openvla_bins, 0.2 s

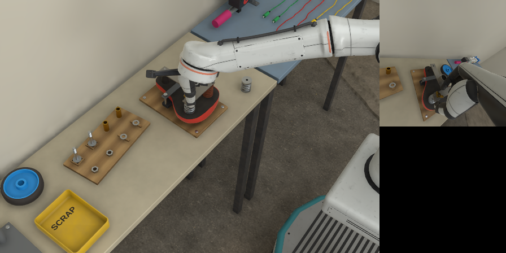R 3 -90 1375, 0 61 79, 1 -79 61, 23, tips 21 36 177, 22 100 178, 9 61 106, -14 57 94, -30 55 85. Base. Camera 1146, 0 -62 -78

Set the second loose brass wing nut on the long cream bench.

133 127 129 131 136 139 34 128 129 128 128 127 128 128 128 128 128 128 128 128 128 128 128 128 128
